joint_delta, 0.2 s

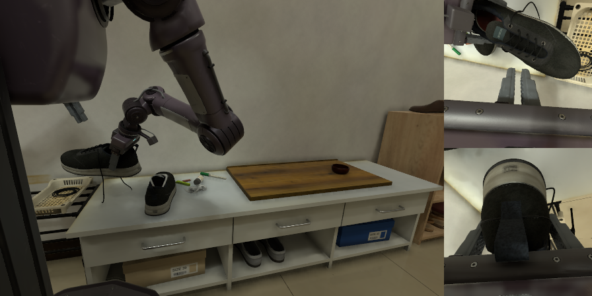R joints 15 29 -29 109 -70 -49 40, 461 -70 567, 35 35 -87, -90 38 -21, 81. L joints 92 38 -91 105 -69 2 153, 495 45 715, 14 -34 -93, 9 94 -33, 8. Torso joints 470. Base. Camera -331 -235 808, 93 -25 -25, -25 -97 2

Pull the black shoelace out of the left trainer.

R532507497467484552426490 L477486491492519476496501 B500500500
